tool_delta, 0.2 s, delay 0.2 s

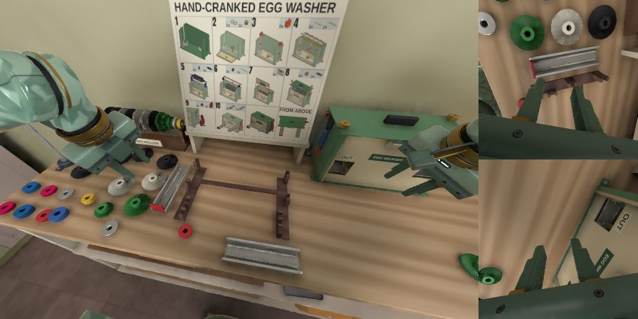R 354 282 212, 7 96 26, -41 -21 89, 35. L -245 280 259, 4 97 25, 50 -23 83, 37. Base. Head 11 45. Camera 455, 0 71 71, 100 0 0

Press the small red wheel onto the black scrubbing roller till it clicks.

R501500500 L501500500 B500616499
